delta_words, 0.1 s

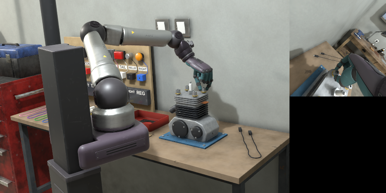R 218 432 1671, 0 100 0, 88 0 -48, 3, tips 11 33 124, 18 58 125, 7 45 63, -10 43 56, -22 42 51. Base. Camera 1451, -2 26 97, 100 7 0

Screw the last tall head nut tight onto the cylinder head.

R right 0 tipaway 0 close 3t500499500i500501500m500500500r500500500l501500500 B500500500
